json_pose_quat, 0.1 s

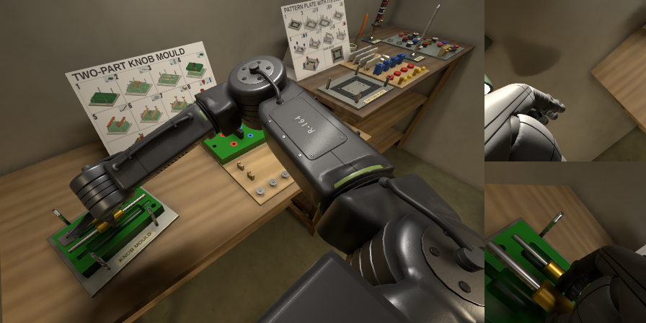R 510 22 77, 0 -1 -100, 97 26 0, 16, tips 12 23 104, 20 53 105, 5 52 106, -8 36 47, -18 35 43. L 477 344 345, 0 0 -100, -100 0 0, 81, tips 13 10 103, 18 -89 104, 3 -90 105, -11 -90 102, -24 -88 86. Base. Head -38 46. Camera 117 -48 537, 55 -43 -72, -62 -78 0
{"right": {"position": [0.510, 0.022, 0.077], "rotation": [0.004, 0.608, 0.794, -0.001], "gripper": 0.016, "thumb": [0.012, 0.023, 0.104], "index": [0.020, 0.053, 0.105], "middle": [0.005, 0.052, 0.106], "ring": [-0.008, 0.036, 0.047], "little": [-0.018, 0.035, 0.043]}, "left": {"position": [0.477, 0.344, 0.345], "rotation": [0.001, 0.707, -0.707, 0.000], "gripper": 0.081, "thumb": [0.013, 0.010, 0.103], "index": [0.018, -0.089, 0.104], "middle": [0.003, -0.090, 0.105], "ring": [-0.011, -0.090, 0.102], "little": [-0.024, -0.088, 0.086]}, "base": [0.000, 0.000, 0.000], "head": [-0.669, 0.797]}

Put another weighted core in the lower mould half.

{"right": {"position": [0.509, 0.020, 0.078], "gripper": 0.002, "thumb": [0.013, 0.041, 0.099], "index": [0.019, 0.045, 0.102], "middle": [0.005, 0.043, 0.102], "ring": [-0.009, 0.035, 0.047], "little": [-0.018, 0.036, 0.043]}, "left": {"position": [0.476, 0.343, 0.345]}}
